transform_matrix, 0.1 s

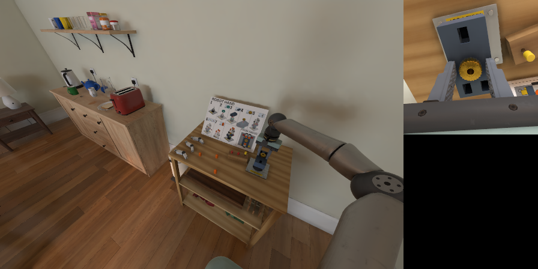R 627 158 924, 0 0 -100, 13 99 0, 38. Base. Camera 6 194 1486, 67 39 -63, 51 -86 0
matrix: -0.992 0.129 -0.002 0.627 0.129 0.992 0.002 0.158 0.002 0.001 -1.000 0.924; gripper: 0.038
base: 0.000 0.000 0.000

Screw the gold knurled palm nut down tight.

matrix: -0.993 0.120 -0.002 0.627 0.120 0.993 0.002 0.158 0.002 0.001 -1.000 0.923
